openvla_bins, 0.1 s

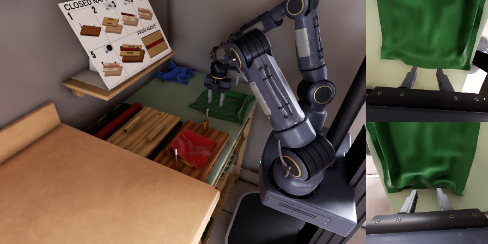R 258 -216 1276, 1 76 65, -89 -29 35, 44. L 150 -94 1115, -1 79 61, 89 29 -35, 44. Base. Camera 680, 1 -79 -61

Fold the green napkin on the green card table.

128 136 137 127 131 129 102 124 138 134 128 130 130 102 128 128 128
